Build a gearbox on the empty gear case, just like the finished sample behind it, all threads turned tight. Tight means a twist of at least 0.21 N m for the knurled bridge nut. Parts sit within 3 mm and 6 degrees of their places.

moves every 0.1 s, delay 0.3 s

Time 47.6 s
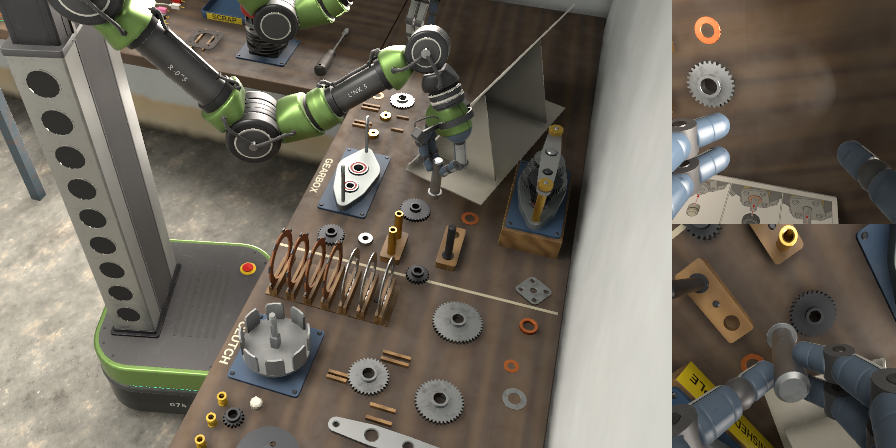C546 R543718498495600505433493574009t500487645i512514646m488513647e456700505 L550720622500600500551500586067t500543645i512458647m488458647e463703610

R455505547500489501500
R456509545500489501500
R458514542500490501500
R463519536501491500500
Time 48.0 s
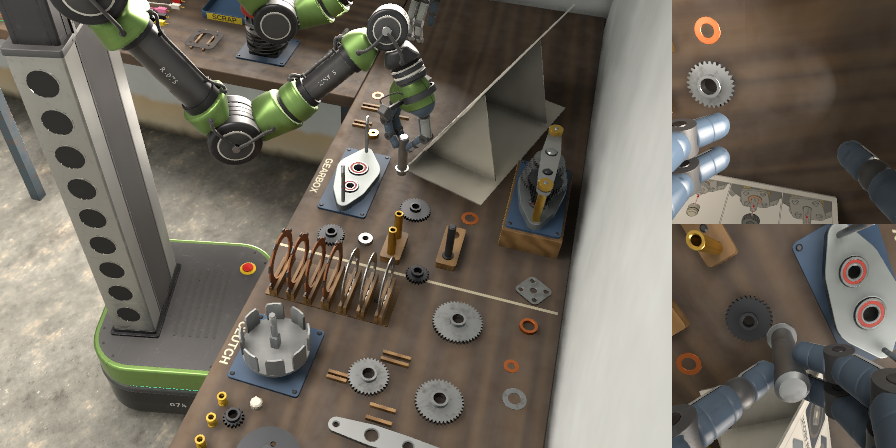C546 R526717516495600504425493566009t500487645i512514646m488513647e443708512 L550720622500600500551500586067t500543645i512458647m488458647e463703610

R471523528501492500500
R480523519
R489520511500497501500
R494514505
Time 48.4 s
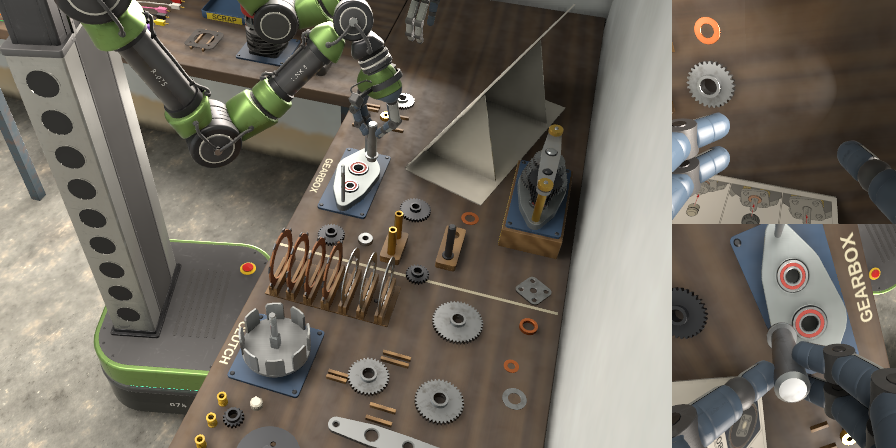C546 R513723530494600503418493556009t500487645i512514646m488513647e431712513 L550720622500600500551500586067t500543645i512458647m488458647e463703610

R497507501500499500500
hold
hold
hold
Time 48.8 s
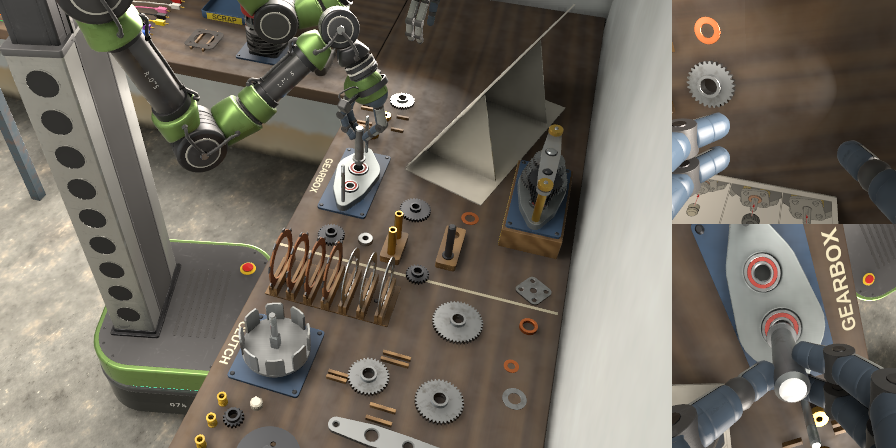C546 R509729534493600503416493553009t500487645i512514646m488513647e428713513 L550720622500600500551500586067t500543645i512458647m488458647e463703610

R499499500
R499500500501500500500
R500502500502500500500
R500505500503500500500
R500506500
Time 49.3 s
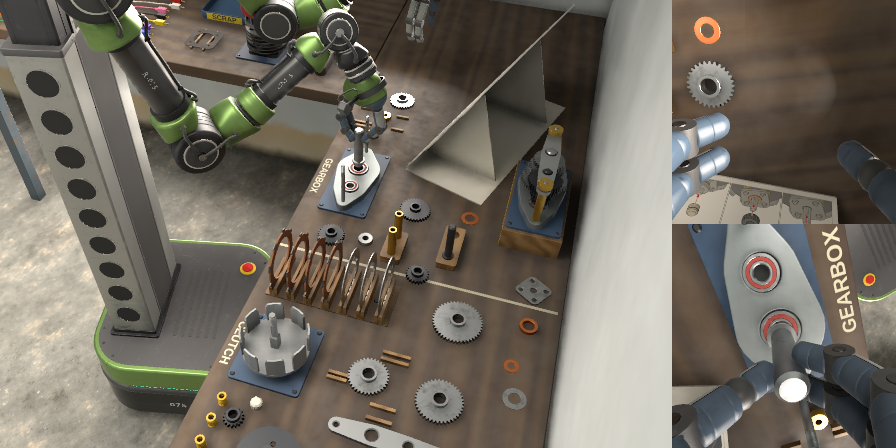C546 R509730534494600503415493553009t500487645i512514646m488513647e427713513 L550720622500600500551500586067t500543645i512458647m488458647e463703610

R499507500
R499506499
R499506499
R499505499
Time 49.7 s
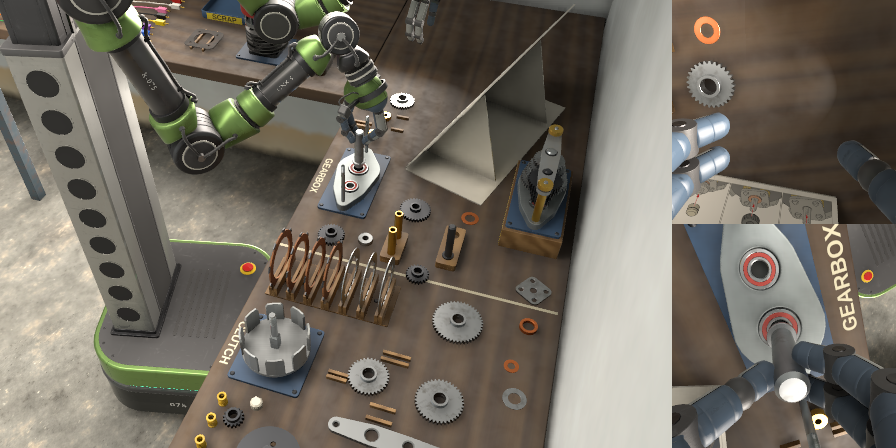C546 R509732534493600506415491553009t500487645i512514646m488513647e426714512 L550720622500600500551500586067t500543645i512458647m488458647e463703610

R499504500
R499503500
R499503500
hold
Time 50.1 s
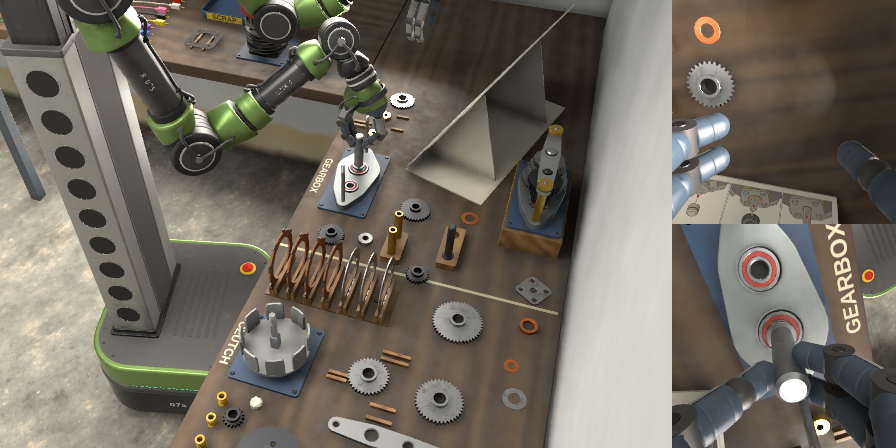C546 R509734534493600506415491553009t500487645i512514646m488513647e425714512 L550720622500600500551500586067t500543645i512458647m488458647e463703610

hold
hold
Rt500508497i500494497m500493497
R499501500500499500500t500499500i500499500m500499500
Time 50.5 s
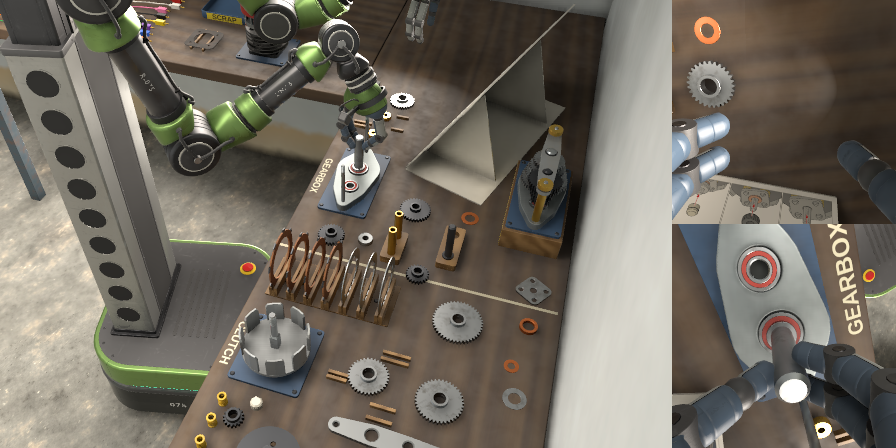C546 R509735534494600506415491553009t500488645i512514646m488513647e425714511 L550720622500600500551500586067t500543645i512458647m488458647e463703610

Rt500498500i500501500m500501500
R499500500t500497500i500503500m500503500
R499495500t500497500i500504500m500504500
R499488500t500492500i500508500m500508500
R499479500t500492500i500510500m500508500
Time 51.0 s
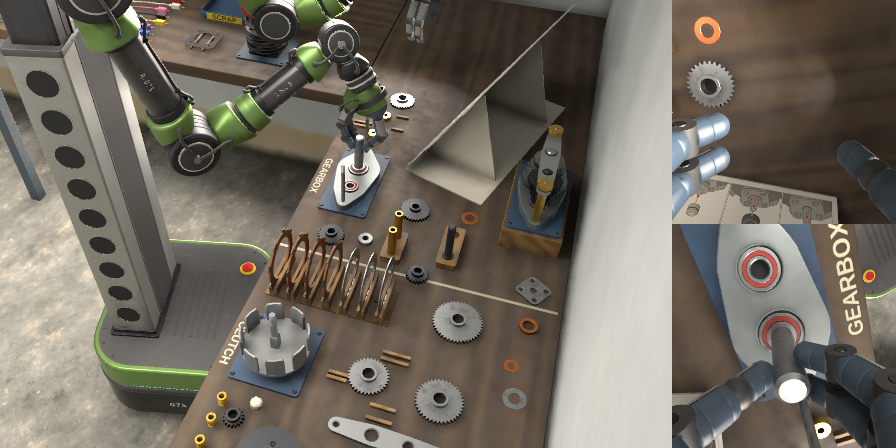C546 R509735534493600506415491552013t500485645i512515646m488515647e425714511 L550720622500600500551500586067t500543645i512458647m488458647e463703610

R500474498i500505500m500505500
R503475493500502500500t500497500
R508479486500504500500
R515485475500507500500
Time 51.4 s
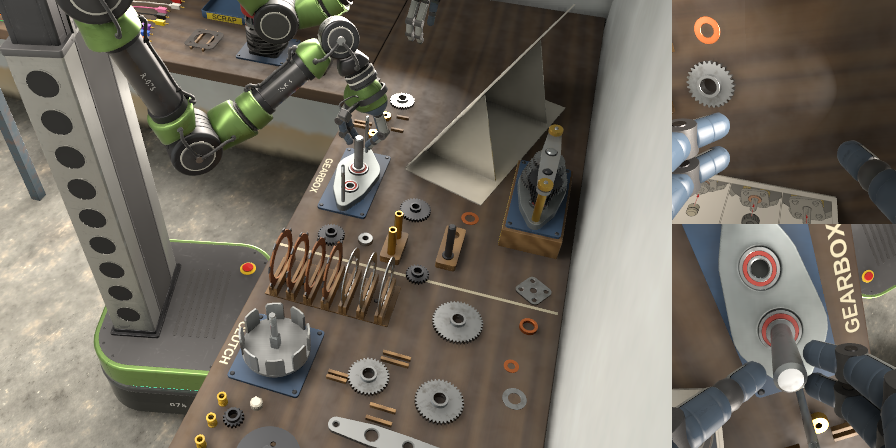C546 R509731534493600506415491552028t500478645i512524646m488522647e427713512 L550720622500600500551500586067t500543645i512458647m488458647e463703610

R521489465500509500500
R527493455500511501500
R531494449500512501500
R534495445500512501500
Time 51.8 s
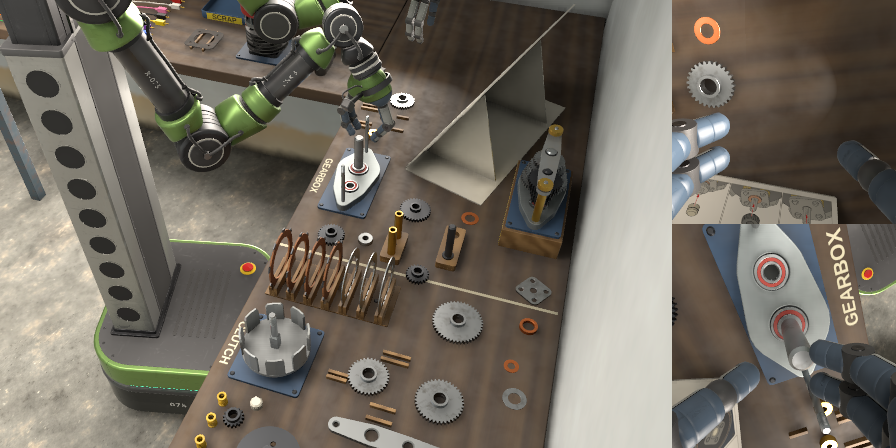C546 R512725531494600506417491555031t500476645i512524646m488523647e431712512 L550720622500600500551500586067t500543645i512458647m488458647e463703610

R534496444500512500500
R534497444500512500500
R534498444500511500500
R535499444500510500500
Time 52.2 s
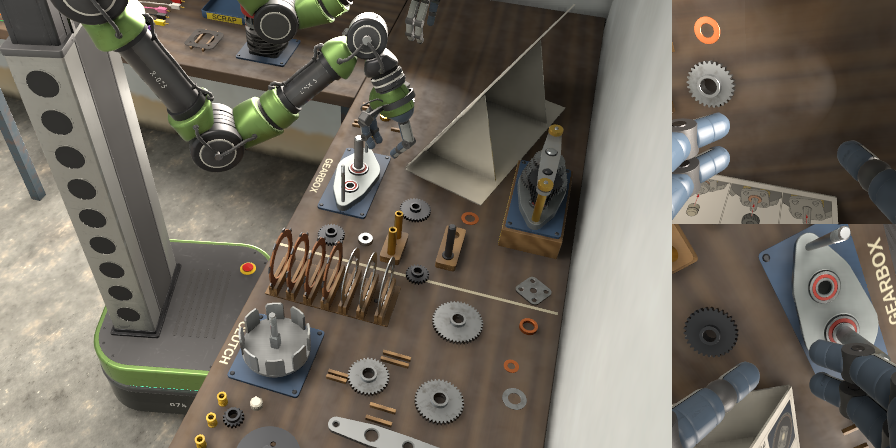C546 R523723512493599508426490567031t500476645i512524646m488523647e441709508 L550720622500600500551500586067t500543645i512458647m488458647e463703610

R534500444500510500500
R533501446500509500500
R531502449500509500500
R528503455500507500500
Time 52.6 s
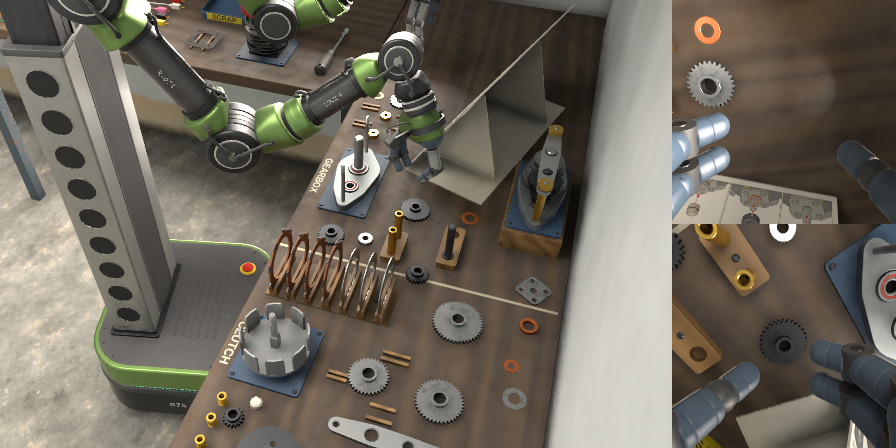C546 R535722493493599509436489576031t500476645i512524646m488523647e451703501 L550720622500600500551500586067t500543645i512458647m488458647e463703610

R523504462500506500500
R516505473
R510506482
R505504491499501499500
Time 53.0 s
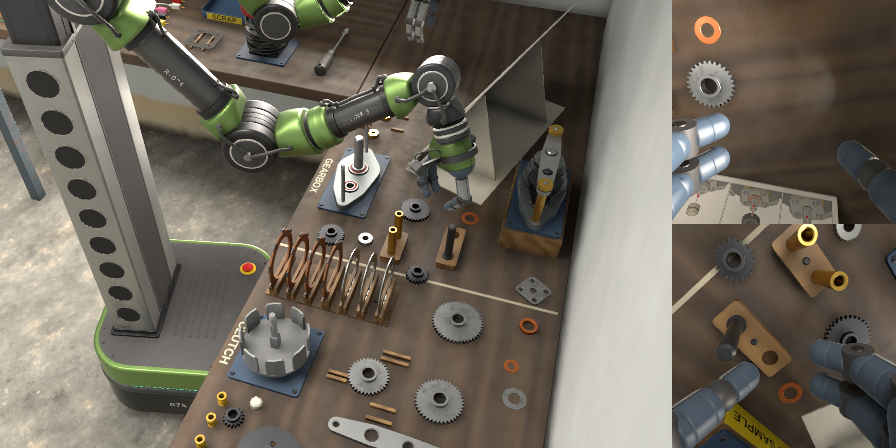C546 R545723478493599510443488581031t500476645i512524646m488523647e458698496 L550720622500600500551500586067t500543645i512458647m488458647e463703610

hold
hold
hold
R499505500
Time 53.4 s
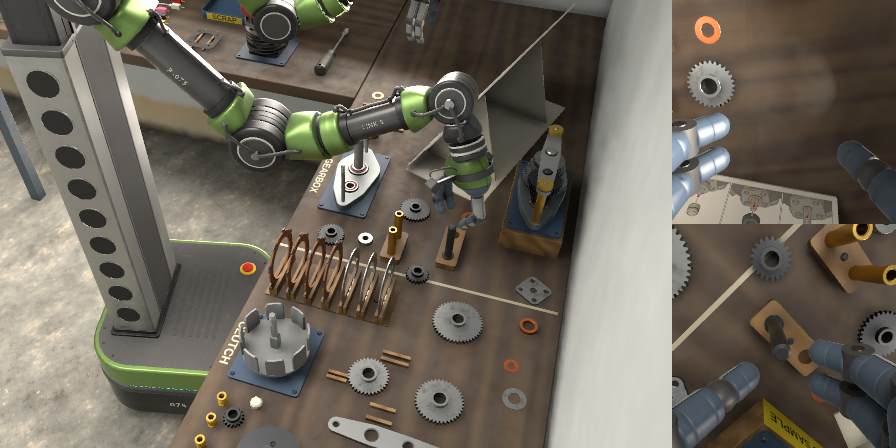C546 R549725470494599510445488583031t500476645i512524646m488523647e462695493 L550720622500600500551500586067t500543645i512458647m488458647e463703610

R499511501500500501500
R499520501
R499526501
R498526500
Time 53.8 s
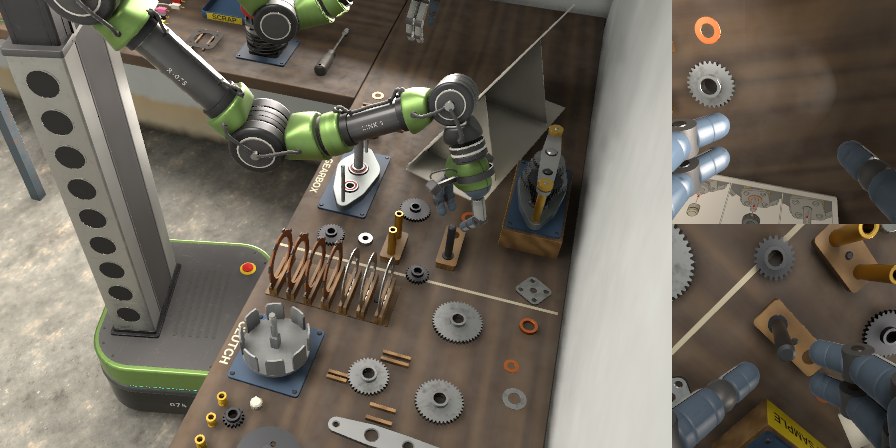C546 R550727470494599510446489583031t500476645i512524646m488523647e462695493 L550720622500600500551500586067t500543645i512458647m488458647e463703610

R499521500
R499512500
hold
hold
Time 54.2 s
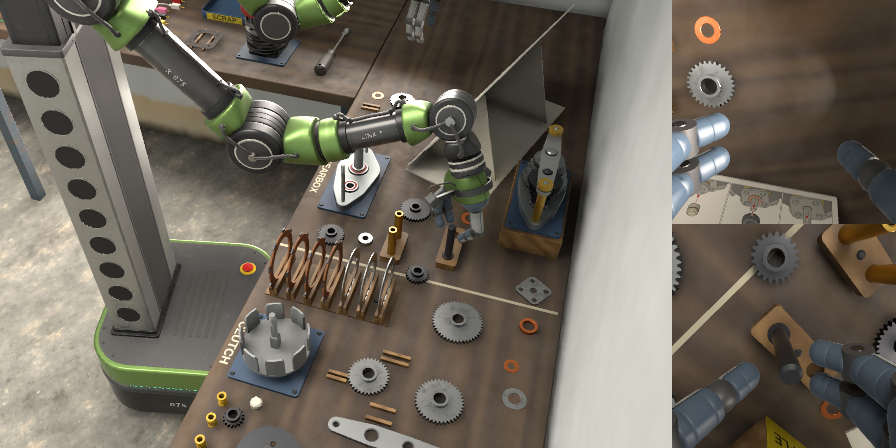C546 R550735470493599510446488583031t500476645i512524646m488523647e460697493 L550720622500600500551500586067t500543645i512458647m488458647e463703610

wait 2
Rt500505500i500495500m500494499
hold
Rm500494500
Rt500505500i500495500m500495500
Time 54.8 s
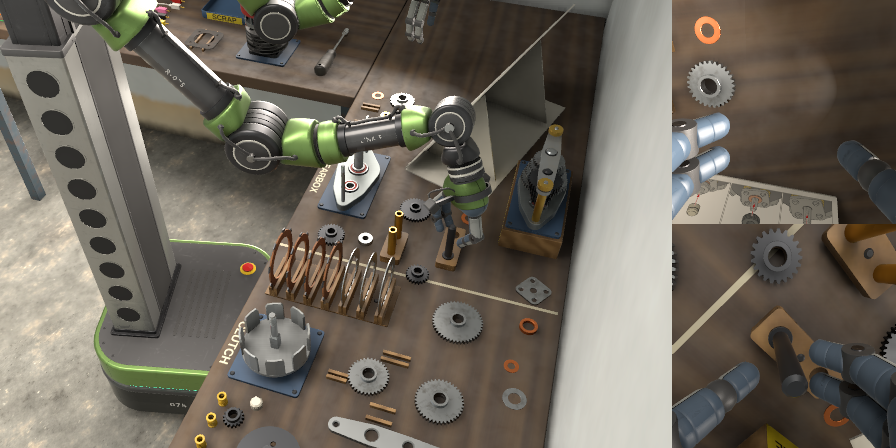C546 R550737470493599510446488583030t500476645i512524646m488523647e460697493 L550720622500600500551500586067t500543645i512458647m488458647e463703610

Rm500496500
Rt500505500i500495500m500495500
Rt500505500i500495500m500495500
Rt500505500i500495500m500495500
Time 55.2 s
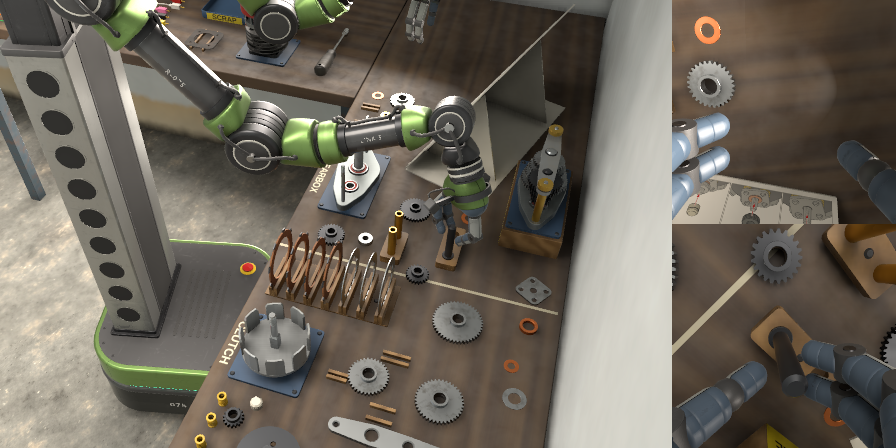C546 R550737470493599510446488583018t500482645i512518646m488516647e460697493 L550720622500600500551500586067t500543645i512458647m488458647e463703610

Rt500505500i500495500m500495500
Rt500502500i500495500m500498500
Rt500502499i500498499m500498499
Rt500507497i500495498m500495498
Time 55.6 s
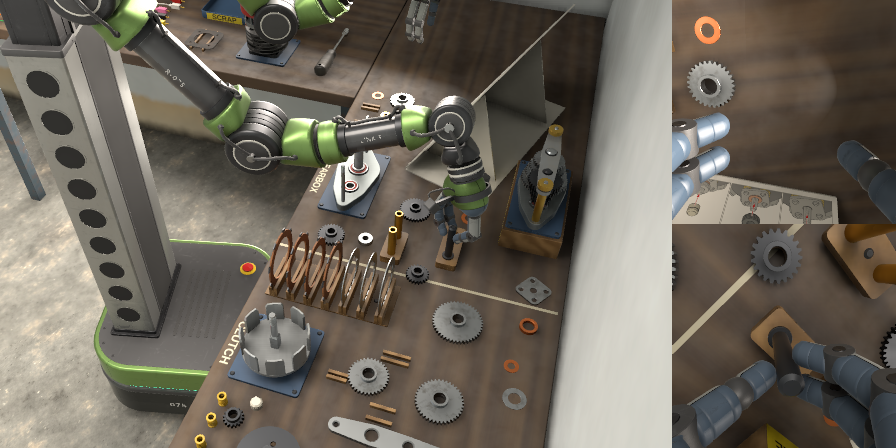C546 R550737470493599510446488583007t500487646i512513647m488511647e460697493 L550720622500600500551500586067t500543645i512458647m488458647e463703610

Rt500511494i500493496m500492496
Rt500509496i500494497m500494497
R499496500i500493497m500494498
R499490500
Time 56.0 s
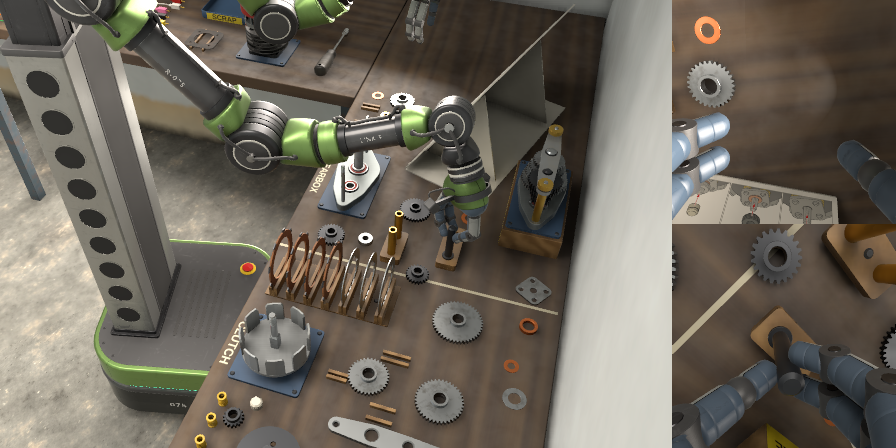C546 R550737470493599510446488583005t500488645i512512647m488510647e460697493 L550720622500600500551500586067t500543645i512458647m488458647e463703610

R499480500
R499469500
R496462502
R492459507500499500500t500508497i500492497
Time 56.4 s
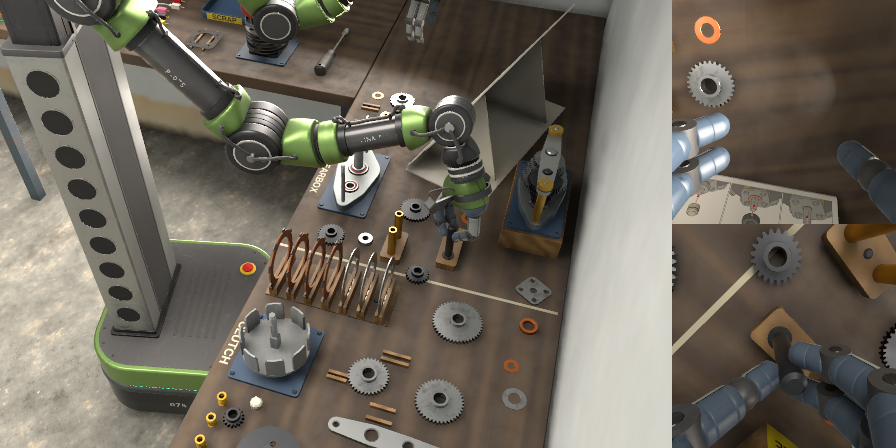C546 R550736470493599510446488583003t500490644i512512646m488509646e460697493 L550720622500600500551500586067t500543645i512458647m488458647e463703610

R483463517500496500500t500509497i500491497m500493497
R472469529500493500500t500511495i500490496m500492496
R462478540500490500500i500489496m500491496
R456486547500488500500
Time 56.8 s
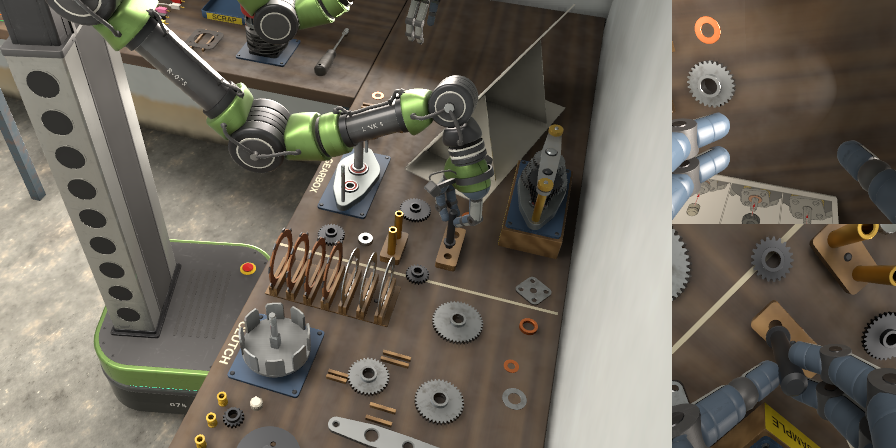C546 R549725471493599510446488583003t500490645i512512646m488509646e462696493 L550720622500600500551500586067t500543645i512458647m488458647e463703610

R453493550500487501500m500492497
R452500551501486501500
R451505552501485501500
R451509551501484501500
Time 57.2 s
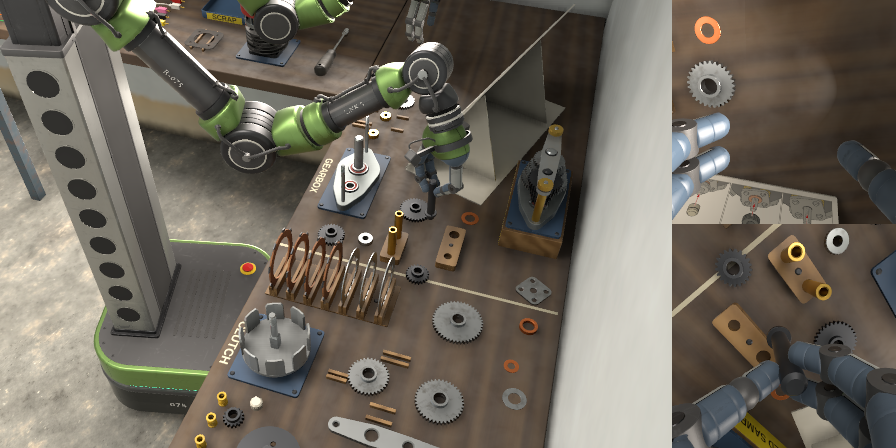C546 R538717482493599509438489577002t500490644i512511646m488508646e455701498 L550720622500600500551500586067t500543645i512458647m488458647e463703610

R452513550500483500500
R454516549500483500500
R458519544500484500500
R465521537501487501500
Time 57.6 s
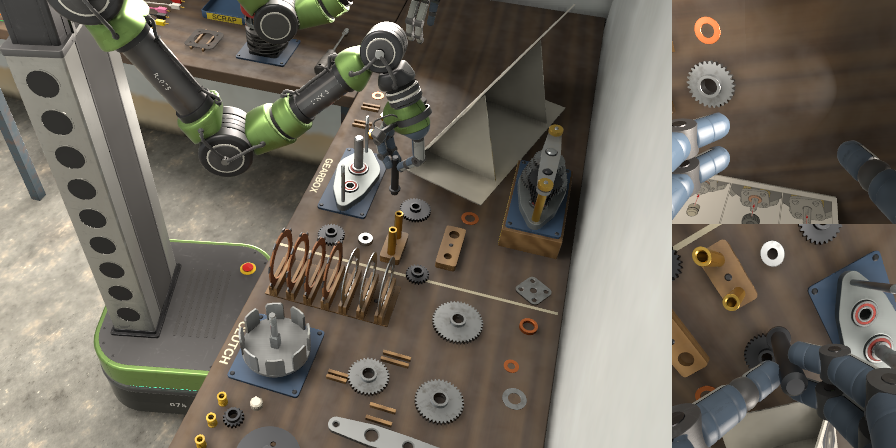C546 R521718502491599507424489564002t500490644i512511646m488508646e438710505 L550720622500600500551500586067t500543645i512458647m488458647e463703610

R474521527501490501500
R483519517501494501500
R490514509501496500500
hold
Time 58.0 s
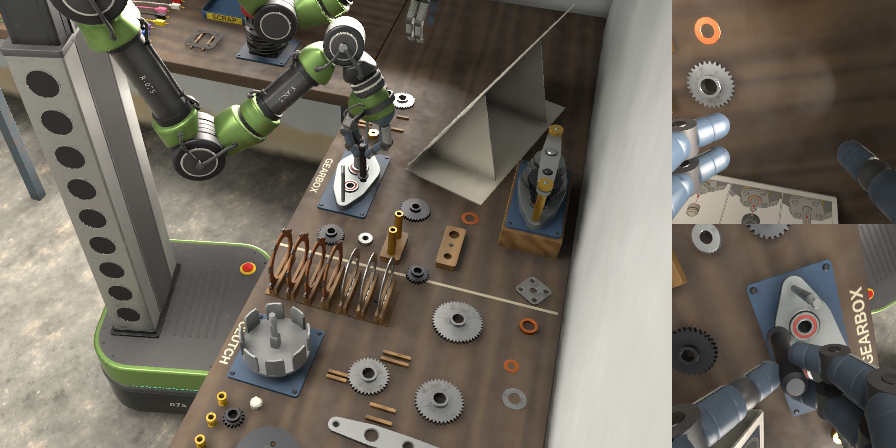C546 R508725517490599505414489549002t500490644i512511646m488508646e425714508 L550720622500600500551500586067t500543645i512458647m488458647e463703610

R497503501
R499500500500500500500
hold
hold
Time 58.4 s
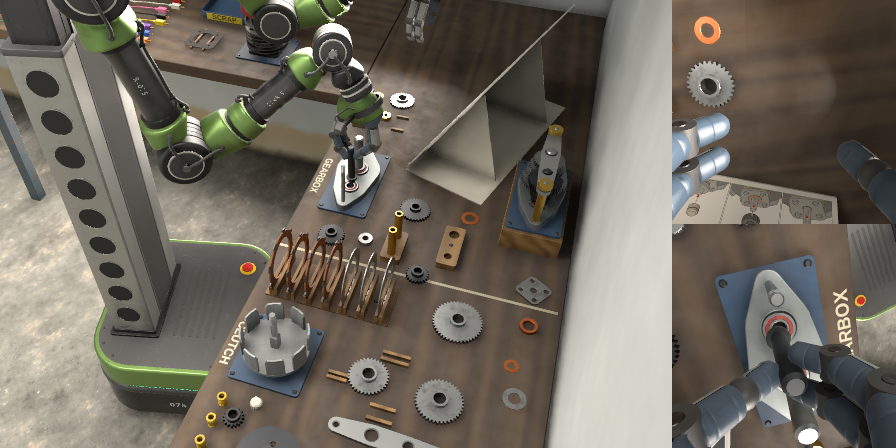C546 R504730520490599506412488545002t500490644i512511646m488508646e422715507 L550720622500600500551500586067t500543645i512458647m488458647e463703610

R499502500500500501500
R499505501500500502500
R499507501
R499507500
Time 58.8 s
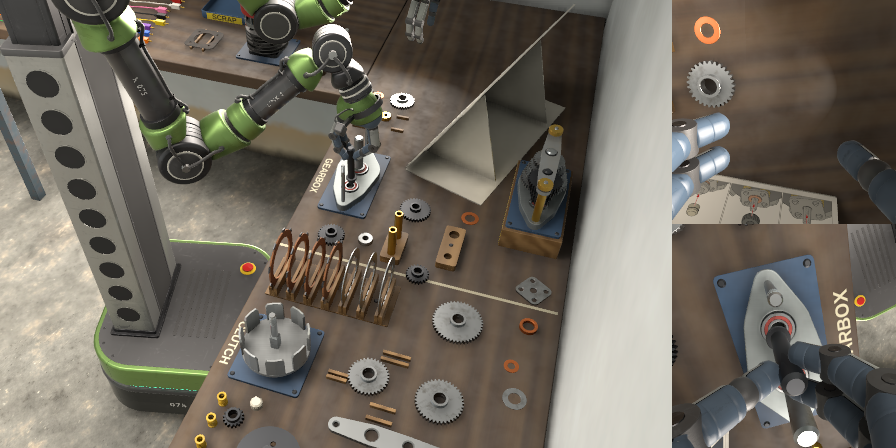C546 R504730520489599505412488545002t500490644i512511646m488508646e422715507 L550720622500600500551500586067t500543645i512458647m488458647e463703610

R499506500
R499506499
R499506500
R499505500
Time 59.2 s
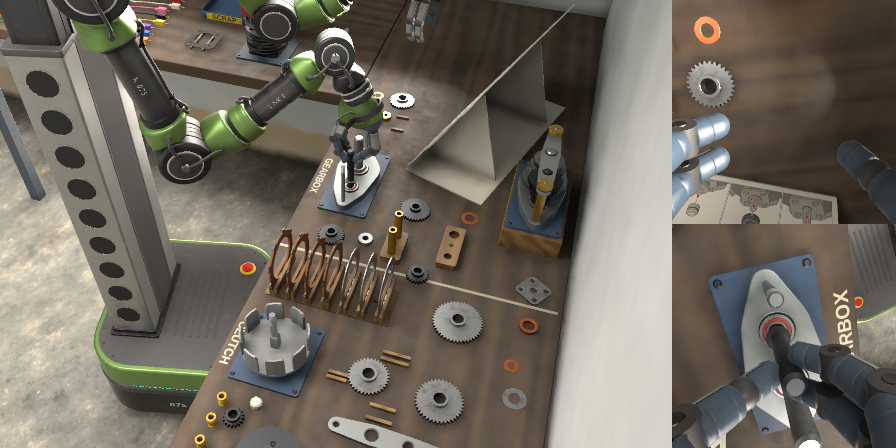C546 R504732520488599505412487545002t500490644i512511646m488508646e422715507 L550720622500600500551500586067t500543645i512458647m488458647e463703610

R499504500
R499503500
Rt500510496i500488495
hold
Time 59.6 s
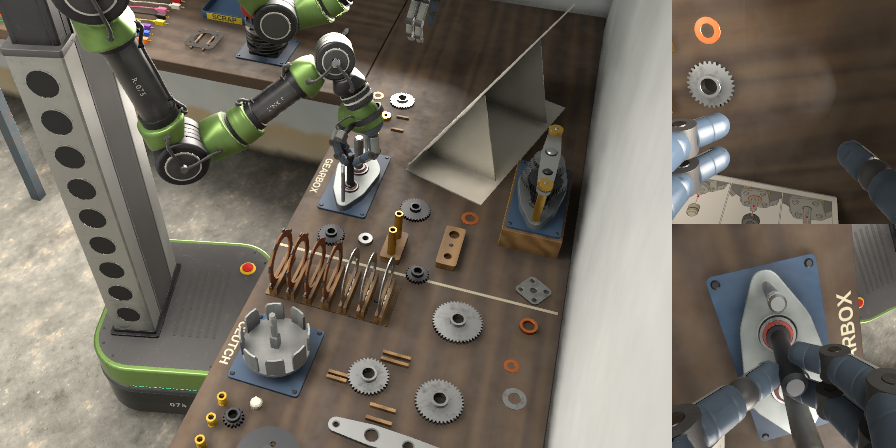C546 R504735520488599505412486545002t500490644i512511646m488508646e420715507 L550720622500600500551500586067t500543645i512458647m488458647e463703610

hold
Rt500505498i500494498m500496499
R499501500500499500500t500501500i500500501m500501500
Rt500499500i500502500m500502500
R499500500t500497500i500503500m500503500
R499495499t500496500i500503500m500504500
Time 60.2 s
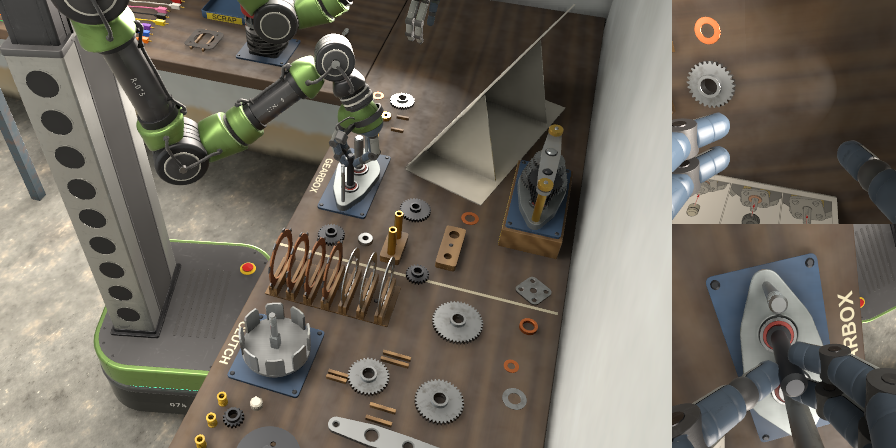C546 R504735520488599505412487545003t500490645i512511646m488508646e420715507 L550720622500600500551500586067t500543645i512458647m488458647e463703610

R499488499t500491500i500508500m500510500
R499479500t500489500i500511499m500513500
R500473499i500507499m500510500
R503473493500503500500i500503500m500505500
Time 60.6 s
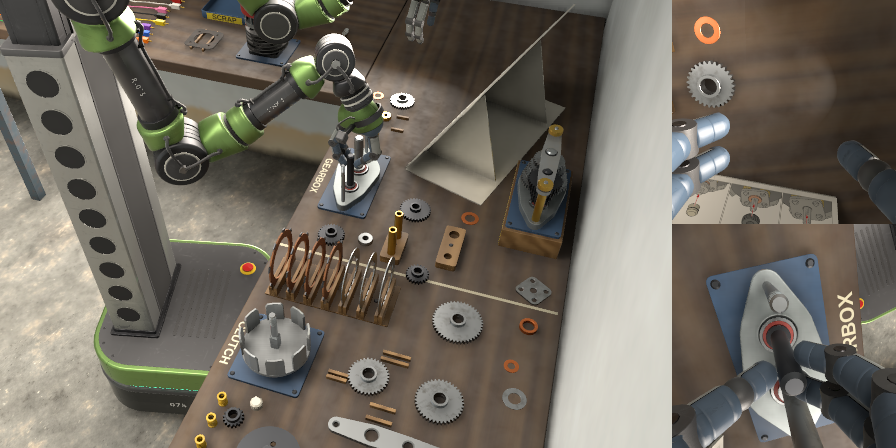C546 R504734520488599505412486545013t500485645i512516647m488514646e421715507 L550720622500600500551500586067t500543645i512458647m488458647e463703610

R508477485499506500500
R516483473499511499500
R522488462499514499500
R528493452499518498500
